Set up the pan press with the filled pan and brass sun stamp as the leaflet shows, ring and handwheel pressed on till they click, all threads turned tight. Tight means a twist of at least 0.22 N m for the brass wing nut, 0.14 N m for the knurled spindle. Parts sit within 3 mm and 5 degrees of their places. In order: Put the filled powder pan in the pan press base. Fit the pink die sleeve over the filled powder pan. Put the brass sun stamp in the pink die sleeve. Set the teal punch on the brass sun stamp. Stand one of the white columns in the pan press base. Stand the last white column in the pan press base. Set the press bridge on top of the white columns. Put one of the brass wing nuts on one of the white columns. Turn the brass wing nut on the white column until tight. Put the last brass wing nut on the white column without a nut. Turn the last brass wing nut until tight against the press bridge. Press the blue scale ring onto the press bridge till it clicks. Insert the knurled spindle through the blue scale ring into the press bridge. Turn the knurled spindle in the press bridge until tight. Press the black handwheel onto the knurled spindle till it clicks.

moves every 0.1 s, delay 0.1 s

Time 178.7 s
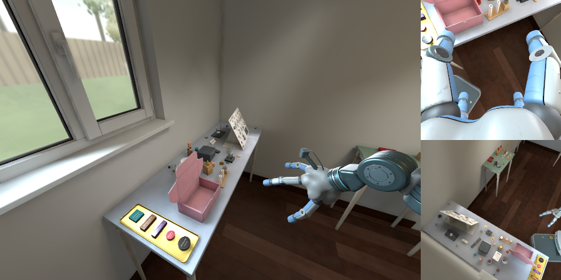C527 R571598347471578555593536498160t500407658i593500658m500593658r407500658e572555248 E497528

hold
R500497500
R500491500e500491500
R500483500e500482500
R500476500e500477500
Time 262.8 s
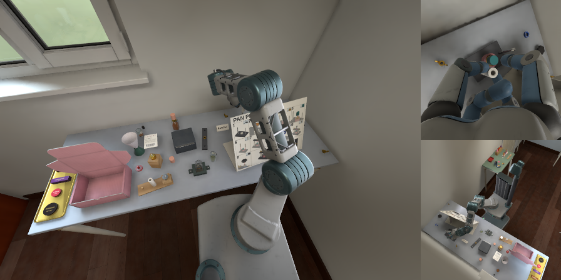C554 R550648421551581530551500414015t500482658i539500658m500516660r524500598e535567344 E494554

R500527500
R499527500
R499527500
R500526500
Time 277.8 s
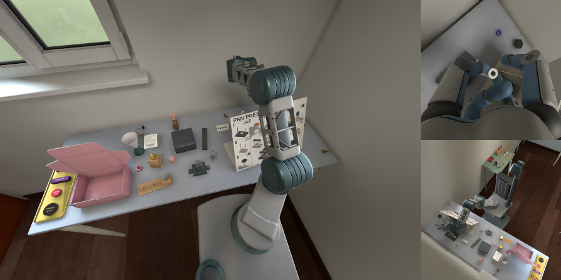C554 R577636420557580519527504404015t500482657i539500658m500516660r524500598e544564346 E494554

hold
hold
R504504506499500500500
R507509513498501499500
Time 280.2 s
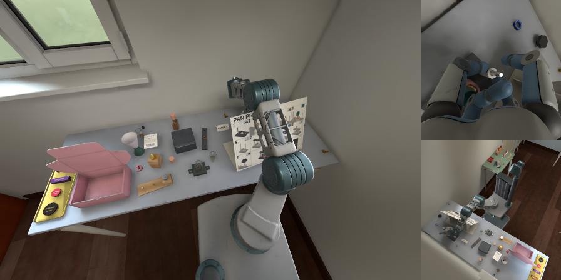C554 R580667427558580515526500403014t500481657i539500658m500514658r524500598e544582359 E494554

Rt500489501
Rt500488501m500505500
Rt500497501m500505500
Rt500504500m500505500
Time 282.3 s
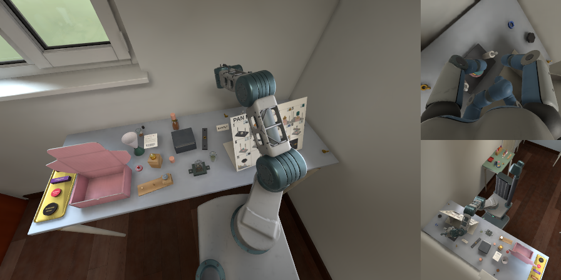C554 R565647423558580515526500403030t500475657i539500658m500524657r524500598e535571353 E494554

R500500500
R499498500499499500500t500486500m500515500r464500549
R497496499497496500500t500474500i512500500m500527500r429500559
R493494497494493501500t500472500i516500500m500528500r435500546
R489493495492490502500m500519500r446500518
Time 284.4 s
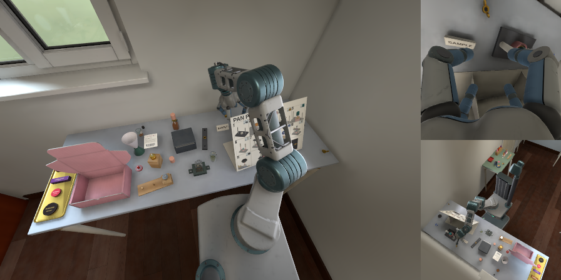C554 R532651407530595508594472481092t500444658i555500658m500555658r445500657e535562342 E494554

R481505490493483504500
R481505491494483505500
R481505490494482505500
R481505490495482505500
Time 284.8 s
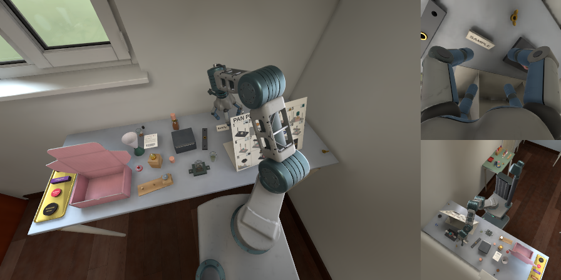C554 R523653403522597506597477508092t500444658i555500658m500555658r445500657e535561340 E494554

R481505490495482505500
R481505490495482505500
R481505490495482505500
R480505490496482505500
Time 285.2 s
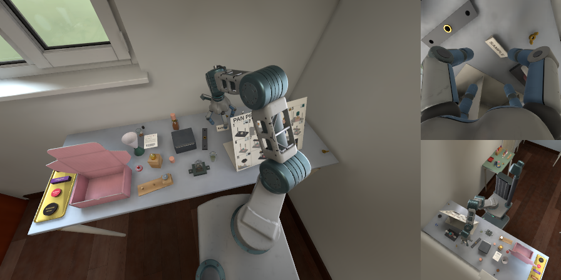C554 R516655399515599504593484532092t500444658i555500658m500555658r445500657e535561339 E494554

R481505490496482505500
R481505490497482505500
R481505490497482505500
R481505490497482505500
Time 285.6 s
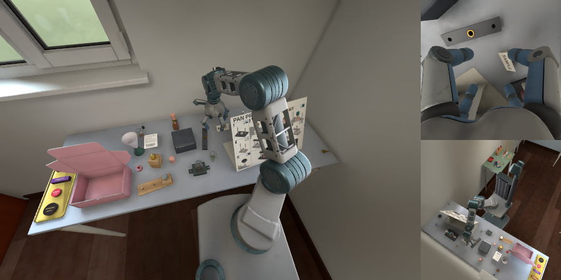C554 R507658395508600502582492556092t500444658i555500658m500555658r445500657e535560338 E494554

R481506490497482506500
R481506490498482506500
R482509490499482505500
R482514491499483505500e498508502
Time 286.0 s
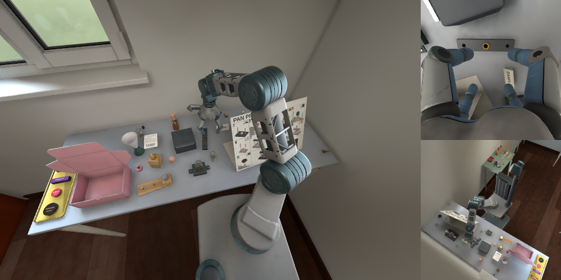C554 R499660391500600500565500576092t500444658i555500658m500555658r445500657e534561338 E494554

R485519493499487504500
R492520496499493503500
R496515498
R499507500500499501500
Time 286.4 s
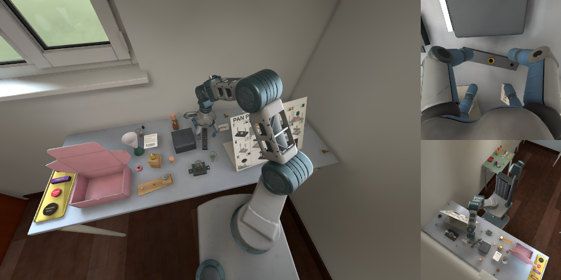C554 R494668388495600498552504586092t500444658i555500658m500555658r445500657e533564340 E494554

hold
hold
hold
R500506501
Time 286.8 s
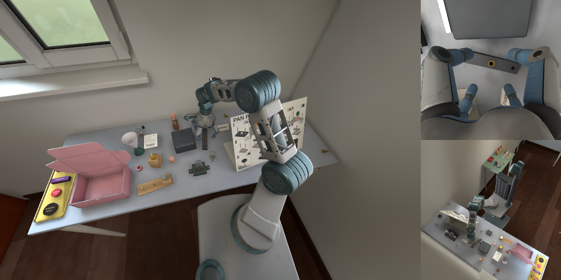C554 R493669389495600498551504586092t500444658i555500658m500555658r445500657e533565341 E494554

R501513502
R500517502
R500518501
R499518500
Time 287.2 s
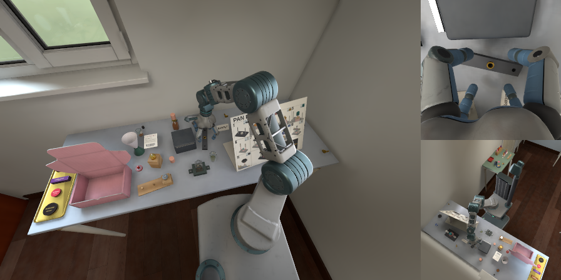C554 R493674389495600498551504586092t500444658i555500658m500555658r445500657e531568343 E494554

R499517500
R499513500
R500510500
hold
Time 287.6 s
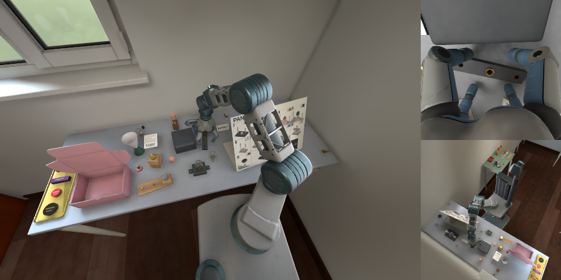C554 R493681389495600498551504586092t500444658i555500658m500555658r445500657e529570345 E494554

hold
R500500500
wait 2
Rt500505500i495500500m500495500r505500500
hold
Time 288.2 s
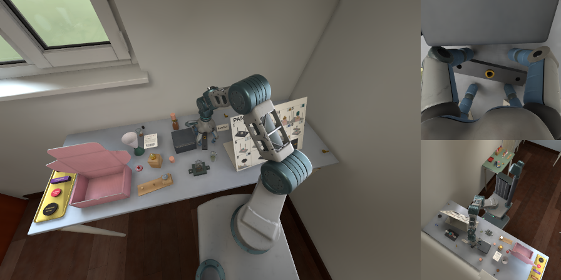C554 R493681389495600498551504586090t500445658i554500658m500555658r445500657e529570345 E494554

Rt500505500i495500500m500495500r505500500
Rt500505500i495500500m500495500r505500500
Rt500505500i495500500m500495500r505500500
Rt500505500i495500500m500495500r505500500
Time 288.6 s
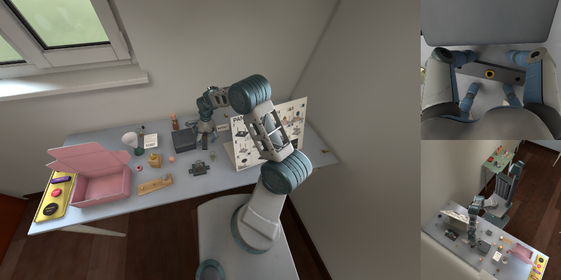C554 R493681389495600498551504586078t500452658i548500658m500549658r451500657e529570345 E494554

Rt500499500i494500500m500495500r505500500
Ri494500500m500499500r505500500
Ri494500500r505500500
Ri494500500m500501500r505500500
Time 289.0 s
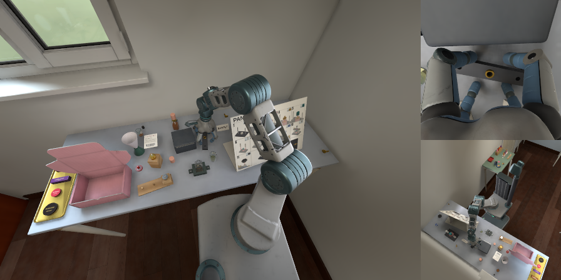C554 R493681389495600498551504586076t500451658i541500658m500546658r457500657e529570345 E494554

Ri494500500r505500500
Ri494500500r505500500
Ri494500500r505500500
Ri494500500r505500500
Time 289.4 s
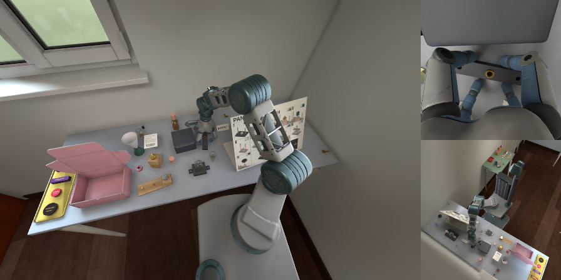C554 R493681389495600498551504586076t500451658i535500658m500546658r462500657e529570345 E494554

Ri494500500r505500500
Ri494500500r505500500
Ri494500500r505500500
Ri499500500r505500500
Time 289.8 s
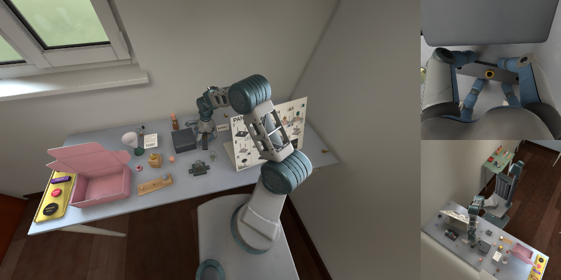C554 R493681389495600498551504586077t500451658i529500658m500547658r468500657e529570345 E494554

Rr505500500
Rt500501500i497500499m500499500r501500500
Rt500507499i488500496m500490498r508500497
Rt500513497i479500491m500481495r516500492
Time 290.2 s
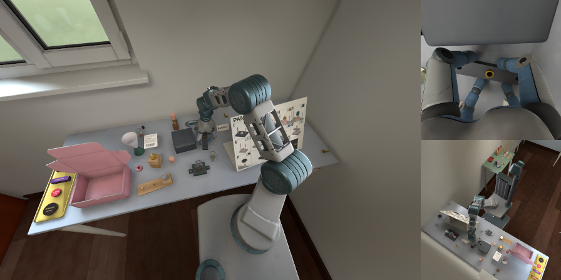C554 R493681389495600498551504586073t500453658i528500658m500545658r472500658e529570345 E494554

Rt500515495i474500487m500475492r522500489
Rt500511497m500478493r522500489
Rr522500489
Rt500507499m500481494r521500490
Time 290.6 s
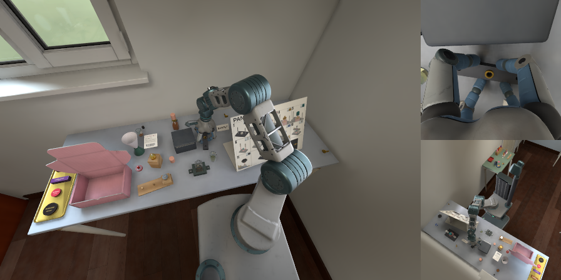C554 R493681389495600498551504586061t500460656i527500658m500540656r473500657e529571345 E494554

hold
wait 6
R501490500
R504480502501502500500
R514470507501508499500i475501487r522501489
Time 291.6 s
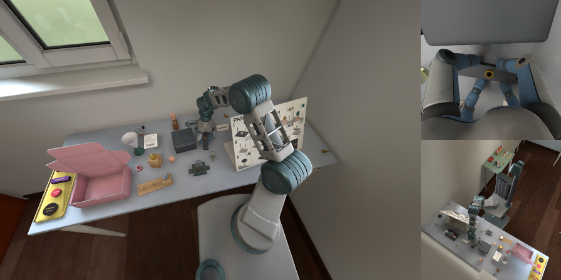C554 R494679389495600498551504586061t500461656i527500658m500540656r473500657e531568344 E494554

R524465511500514499500
R531467515500518499500i475501487r522501489
R533472517500519500500i475501487r522501489
R535476517499520500500i475501487r522501489
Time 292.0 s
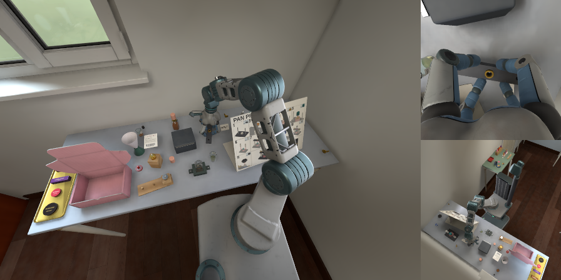C554 R504667394496600500568503573061t500461656i527500658m500540656r473500657e539563341 E494554

R535476517499520499500i475502487r522502489
R534476517500520499500i475502487r522502489e519497498
R534477518500520500500t500505498i475502487r522502489
R535477518500520500500i474502487r522502489
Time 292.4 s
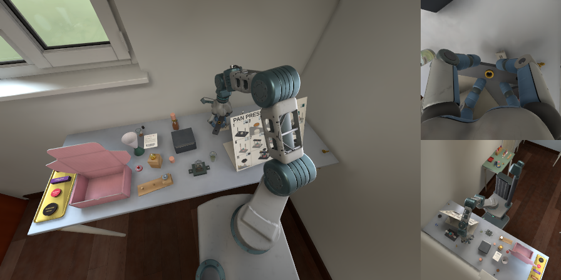C554 R520656402496600500588503547061t500461656i527500658m500540656r473500657e547561341 E494554

R535477518500520499500t500505499i474502487r522502489
R534478517501520499500i474502487r522502489
R535478517501520500500t500507498i475500488r521500490
R536478517500520500500
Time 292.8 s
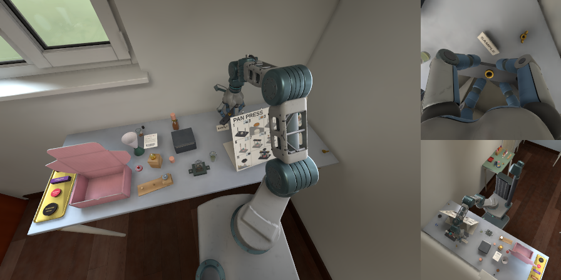C554 R535647409497600502598503519060t500461655i527500658m500540656r473500657e553560341 E494554

R536480518500519500500
R535486518500519500500r512500494
R537492518500520500500t500506499i485500493m500485495r508500498
R537499519500520500500t500506499i491500497m500492498
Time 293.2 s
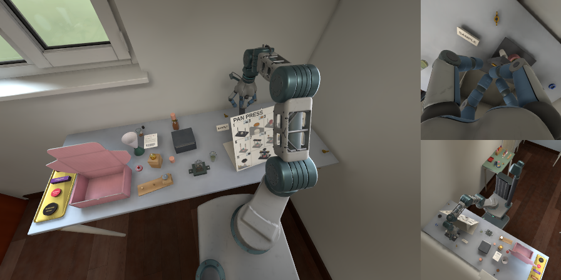C554 R549641416497600503600503494037t500468653i507500649m500523651r491500649e559561345 E494554

R529501515501515499500t500496505i510500509m500508507r490500509
R514502507501507499500t500495505i508500508m500510508r491500508
R502500501t500498504i505500506m500506506r494500506
R499500499500500500500t500504501i499500502m500499502r501500502
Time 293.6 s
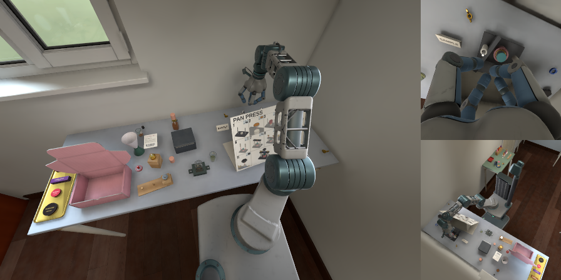C554 R558641421498600504597503477041t500467657i513500657m500527657r484500657e561563347 E494554

R500500500t500505500i495500500m500496500r505500500
Rt500506500i494500500m500495500r505500500
Rt500506500i495500500m500495500r505500500
Rt500506500m500495500r505500500
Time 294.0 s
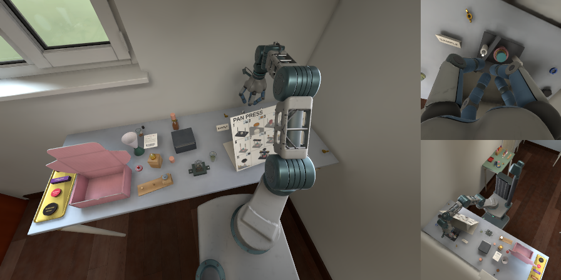C554 R558641421498600504597503477029t500474658i508500658m500522657r489500658e561563347 E494554

Rt500506500i498500500m500495500r505500500
Rt500506500m500495500r505500500
Rt500506500i498500499m500495500r504500499
Rt500506500m500495500
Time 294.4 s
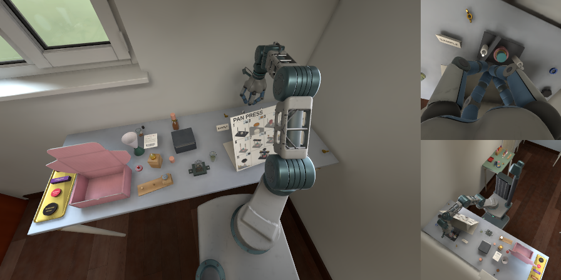C554 R558641421498600504597503477017t500481658i508500659m500517658r491500659e561563347 E494554

Rt500506500m500495500
Rt500498500i509500499m500503500r491500499
R500501499500497500500t500489499i518500499m500511499r482500499
R500503497500494500500i517500499m500511499
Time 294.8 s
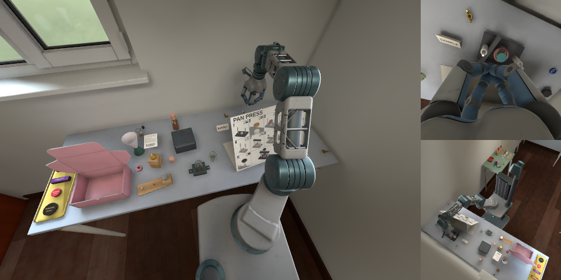C554 R558641420498600504597503477014t500483658i512500658m500516658r488500658e561563347 E494554

R499505495500490499500
R498507493500486499500
R497508492500484499500
R497509492499483499500
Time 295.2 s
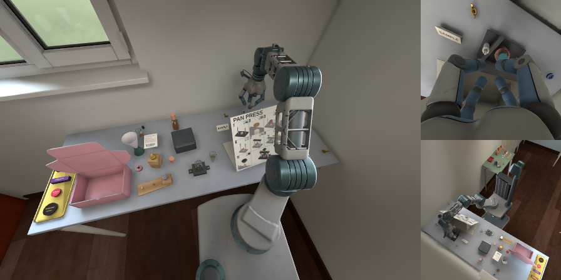C554 R558644418498600503600502494033t500474657i526500657m500526657r474500658e561562345 E494554

R498509491499482499500
R497509492500482499500
R498508491500482499500
R497508491499482500500
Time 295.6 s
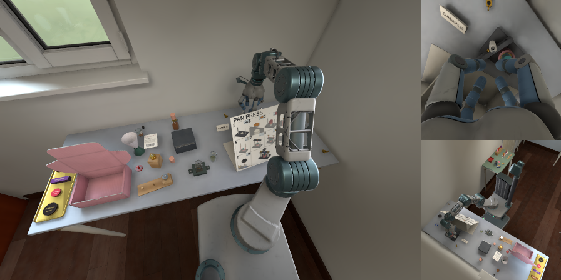C554 R556647415499600502598501520033t500474657i526500657m500526657r474500658e561562344 E494554

R498509492499482500500
R498510492499482499500
R497510492500482499500
R496512491500483500500
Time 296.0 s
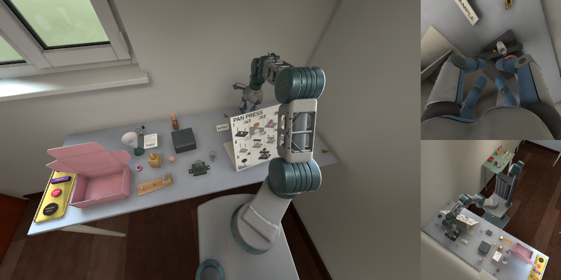C554 R555651411500600501589500545033t500474657i526500657m500526657r474500658e561562343 E494554

R498516492499484500500
R498521493499486499500
R498521496500491499500
R499517498500495500500
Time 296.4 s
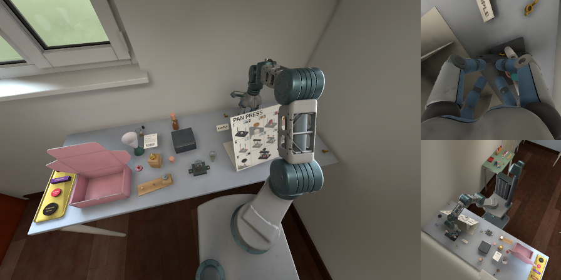C554 R554659408500600500577500563033t500474657i526500657m500526657r474500658e560563343 E494554

R501510499
hold
hold
hold
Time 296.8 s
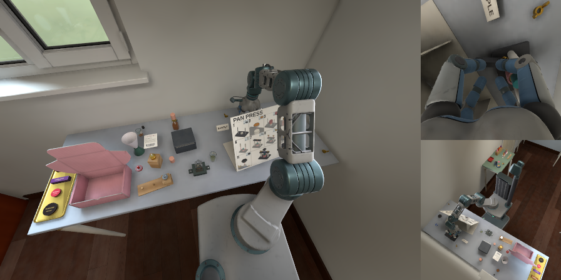C554 R554662408500600500576500566033t500474657i526500657m500526657r474500658e561564344 E494554

hold
R500506499
R500512499e502507502
R501516500
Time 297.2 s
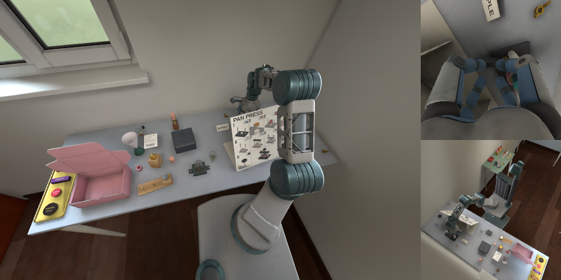C554 R554666408500600500576500565033t500474657i526500657m500526657r474500658e561565344 E494554

R501517500
R500517500
R500517500
R501514499
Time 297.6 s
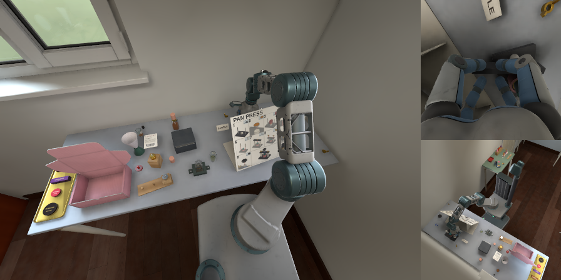C554 R555672408500600500576500565033t500474657i526500657m500526657r474500658e561568347 E494554

R500510500
R500505500
R500502500
hold
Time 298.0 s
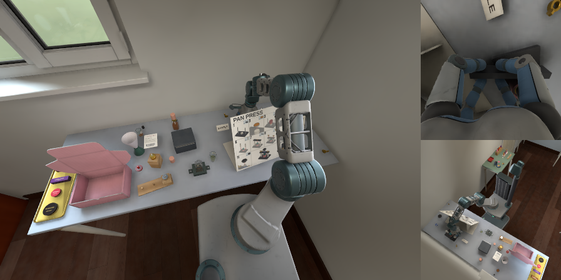C554 R555675407500600500576500565033t500474657i526500657m500526657r474500658e561569348 E494554

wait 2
Rt500505500i495500500m500495500r506500500
hold
Rt500505500i495500500m500495500r506500500
Rt500505500i495500500m500495500r506500500
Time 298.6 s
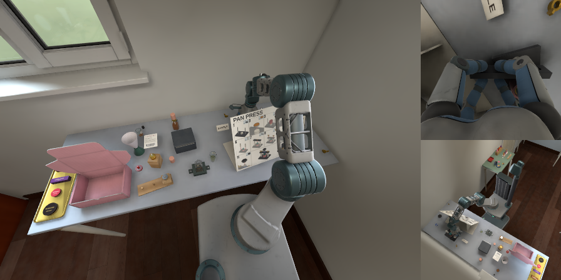C554 R555675407500600500576500565025t500478658i522500658m500522658r478500658e561569348 E494554

Rt500501499i498500499m500498499r503500498
Rt500511494i483500491m500483491r518500490
Rt500521488i468500480m500468480r533500479
Rt500527483i460500471m500461471r541500470
Rr539500471
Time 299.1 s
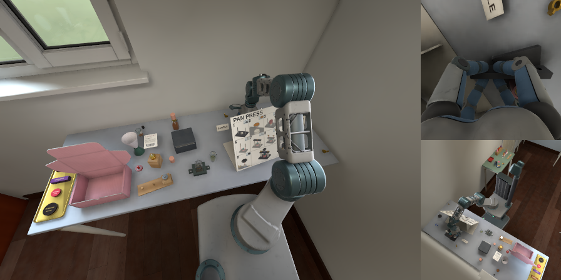C554 R555675407500600500576500565018t500481656i519500656m500518656r482500657e561569348 E494554

Ri462500472m500463473
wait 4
R500498500
hold
R500498500
hold
hold
R502494500
R503489500
